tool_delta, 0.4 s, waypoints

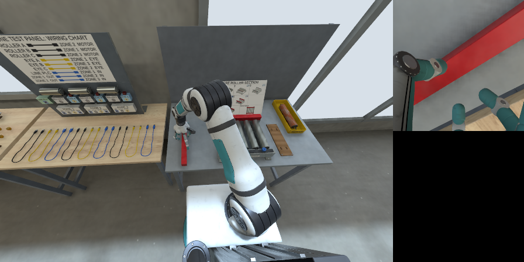R -99 794 550, 0 100 0, -100 0 -6, 56, tips 0 -36 146, 112 -36 129, 21 29 146, -21 29 146, -112 -37 129. Base. Camera 886, 0 80 60, 100 0 0

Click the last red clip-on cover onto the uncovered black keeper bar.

R502499557500500500504t500498500i500500501m501502500r499502500l500500500 B500500500
